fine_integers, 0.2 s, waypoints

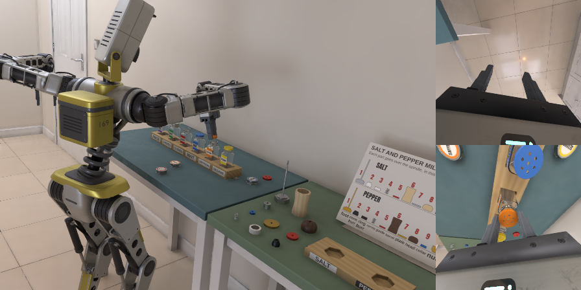R 440 -227 144, 5 -25 -97, 98 17 1, 38. L 215 594 163, 0 0 -100, -74 67 0, 63. Base. Camera -984 -1035 644, 83 45 -32, 50 -86 10
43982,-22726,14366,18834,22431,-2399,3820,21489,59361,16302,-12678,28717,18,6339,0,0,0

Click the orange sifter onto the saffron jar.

44013,-22864,13665,18828,22432,-2404,2841,21500,59355,16300,-12677,28718,20,6338,-4,-1,-1
